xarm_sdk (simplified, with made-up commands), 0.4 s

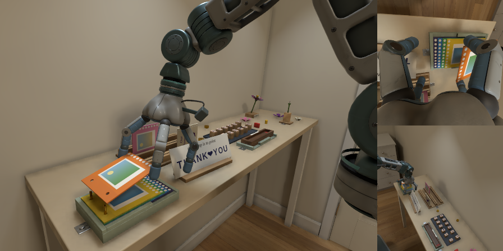R 618 62 881, 7 24 -97, 81 54 20, 134, tips 0 -74 158, 79 0 157, 0 79 157, -74 0 158. Base. Camera 330 420 1106, 48 -83 -29, -86 -51 4
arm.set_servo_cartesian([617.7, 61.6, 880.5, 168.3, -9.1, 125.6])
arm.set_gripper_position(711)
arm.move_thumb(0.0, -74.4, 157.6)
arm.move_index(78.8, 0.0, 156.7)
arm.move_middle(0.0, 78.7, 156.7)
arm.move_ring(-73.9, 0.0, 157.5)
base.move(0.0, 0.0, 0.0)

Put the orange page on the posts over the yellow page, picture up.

arm.set_servo_cartesian([615.7, 64.3, 869.1, 169.2, -10.4, 124.0])
arm.set_gripper_position(634)
arm.move_thumb(0.0, -74.6, 157.6)
arm.move_index(28.8, 0.0, 153.7)
arm.move_middle(0.0, 29.7, 153.7)
arm.move_ring(-74.2, 0.0, 157.5)
